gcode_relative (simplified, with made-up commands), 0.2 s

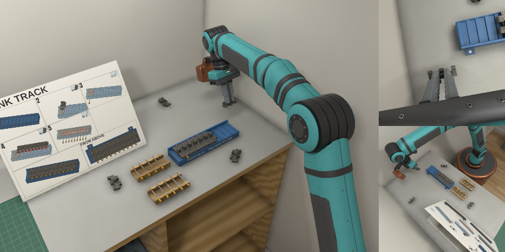R 854 20 74, -35 -13 -93, -33 94 -1, 11. Camera -109 496 824, 73 -24 -64, -32 -95 0

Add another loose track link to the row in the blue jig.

G91 G1 X-23.2 Y18.0 Z6.3 A-0.3 B0.2 C-16.2 S0.0
